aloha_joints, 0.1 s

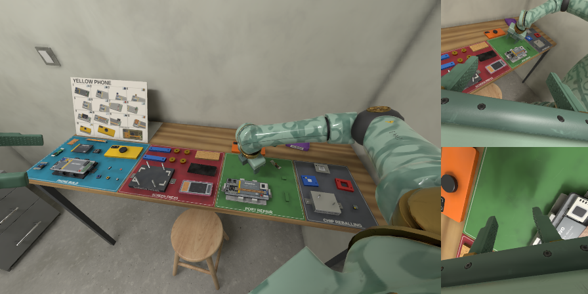R joints 77 61 -95 108 84 -96 -4, 457 -377 61, 18 -31 -93, -98 3 -20, 56. L joints 64 52 -38 105 -80 83 -62, 453 142 372, 1 -92 -39, -99 -5 9, 110. Torso joints 376. Base. Camera 126 -41 568, 64 -37 -67, -50 -87 0
[1.115, 0.915, -0.659, 1.840, -1.392, 1.448, -1.083, 1.00, 1.350, 1.071, -1.662, 1.882, 1.468, -1.683, -0.065, 0.51, 0.376, 0.000, 0.000, 0.000]

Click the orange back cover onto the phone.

[1.114, 0.915, -0.659, 1.839, -1.392, 1.448, -1.084, 1.00, 1.343, 1.061, -1.664, 1.848, 1.378, -1.661, -0.217, 0.51, 0.376, 0.000, 0.000, 0.000]
